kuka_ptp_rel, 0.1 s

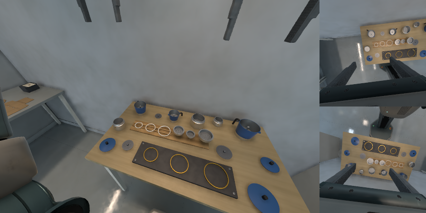R joints 153 20 -121 79 -33 101 -132, 505 -131 611, 0 0 -100, 0 100 0, 128. L joints 148 27 -135 49 -45 115 -169, 592 376 647, 0 0 -100, 0 -100 0, 128. Torso joints 754. Base. Camera 136 21 641, 75 21 -63, 26 -96 0

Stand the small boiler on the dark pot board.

R: PTP_REL {A1 0.08, A2 0.02, A3 0.02, A4 0.09, A5 0.03, A6 -0.01, A7 0.06}
L: PTP_REL {A1 0.11, A2 0.08, A3 0.00, A4 0.17, A5 0.01, A6 -0.02, A7 0.07}
SET_base({forward -0.8, left -0.8, turn_left 0.17})
